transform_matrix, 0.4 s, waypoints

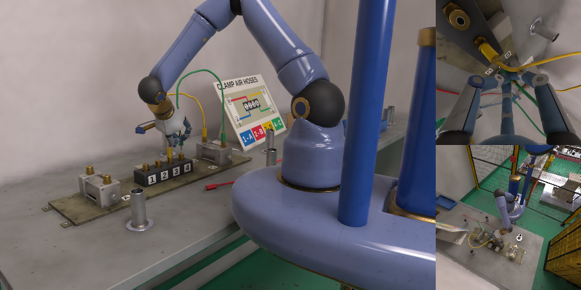R 521 -99 128, 21 -68 -70, 22 -67 71, 3, tips 0 -5 142, 12 3 145, -11 3 145. Base. Camera -154 749 428, 51 -81 -29, -85 -53 -1
matrix: 0.952 0.219 0.213 0.521 0.306 -0.669 -0.677 -0.099 -0.006 0.710 -0.704 0.128; gripper: 0.003; thumb: 0.000 -0.005 0.142; index: 0.012 0.003 0.145; middle: -0.011 0.003 0.145
base: 0.000 0.000 0.000

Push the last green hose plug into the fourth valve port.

matrix: 0.957 0.194 0.215 0.522 0.289 -0.674 -0.680 -0.100 0.013 0.713 -0.701 0.120; gripper: 0.000; thumb: 0.000 -0.001 0.140; index: -0.005 -0.003 0.136; middle: 0.005 -0.003 0.135
